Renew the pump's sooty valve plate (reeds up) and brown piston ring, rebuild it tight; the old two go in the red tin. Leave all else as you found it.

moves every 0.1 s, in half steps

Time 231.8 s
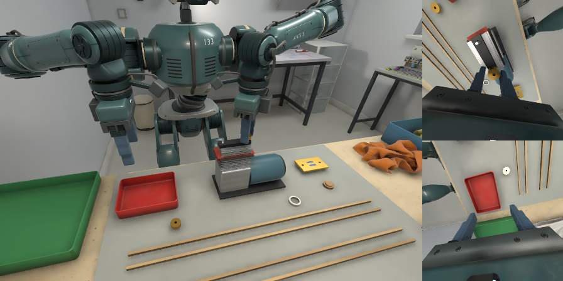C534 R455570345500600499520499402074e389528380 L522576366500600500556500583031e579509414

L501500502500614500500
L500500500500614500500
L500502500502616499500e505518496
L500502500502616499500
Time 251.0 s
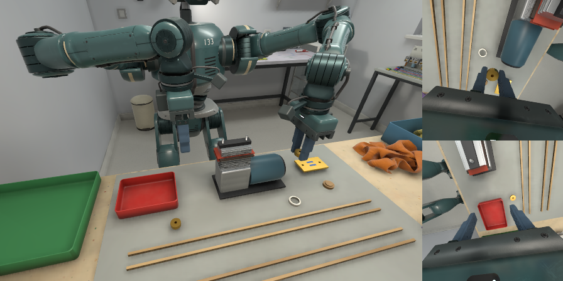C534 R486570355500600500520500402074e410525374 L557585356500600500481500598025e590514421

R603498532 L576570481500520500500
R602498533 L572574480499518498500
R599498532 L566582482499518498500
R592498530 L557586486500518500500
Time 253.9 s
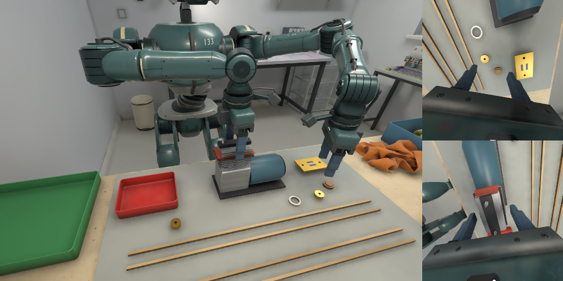C534 R515584365500600500520500402072e440530373 L577592358500600499531501595071e599522427

L506422538503538501540
L506424540503538501535
R500500500 L506424540500536500500
L507434536500532500500e511478536
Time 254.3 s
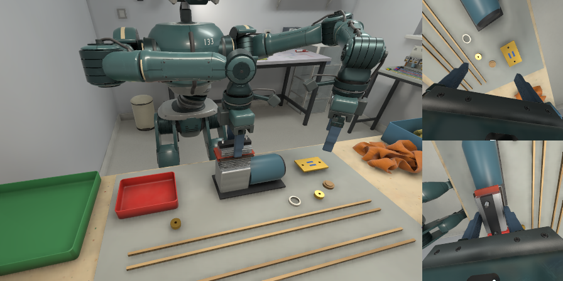C534 R515584365500600500521500402048e440530373 L578576366500600499555501583107e603518437

L505452526502524499500
L504472516502514499500
hold
hold
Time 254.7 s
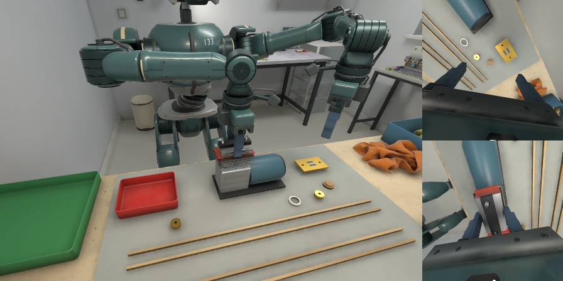C534 R515584365500600500521500402048e440530373 L579570369501600500563500578110e604516441

hold
hold
R499494498
R499486498
R499468498
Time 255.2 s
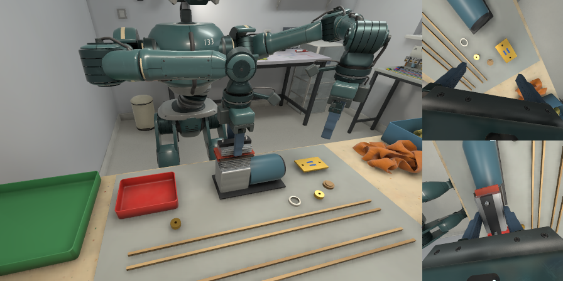C534 R515583365500600500521500402048e440530373 L579571369501600500562500578110e604516440

R502452499
R502442499
R499440498
R493444492
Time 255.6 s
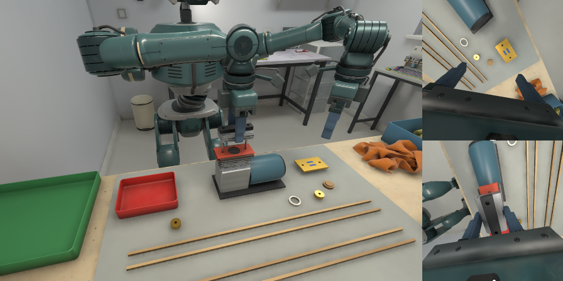C534 R515572364500600500520500402048e440525374 L579571369501600500562500578110e604516440

R482454481 L498500501
R460470459 L483498500500506500500
R437490440 L464498496500512500500
R424508426 L433498492500520500500
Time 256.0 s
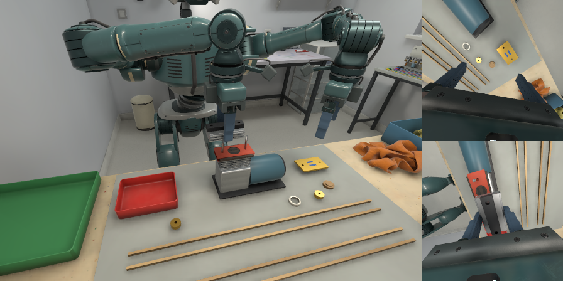C534 R505567355500600500520500402048e434522373 L574570369501600500567500574110e603515439

R423522424 L409496491500526500500
R423532424 L394494490500532500500e465478455
R424536426 L391496489500534500500e459476451
R424542428 L390496489501534502500e454480449
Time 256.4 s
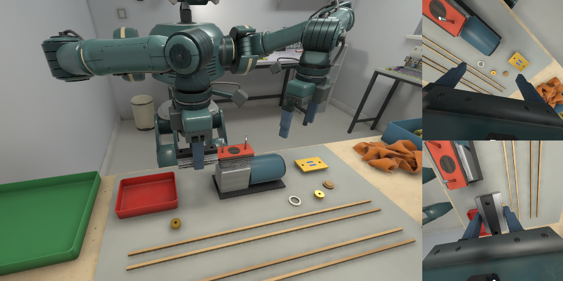C534 R489574338500600500520500402048e423527372 L552569367501600500582499557110e596511430

R427546429 L390496489501534502500
R432552431 L390496491500534500500
R433556433497500499500 L390494491500534500500
R436564436 L392494491500532500500e436488449
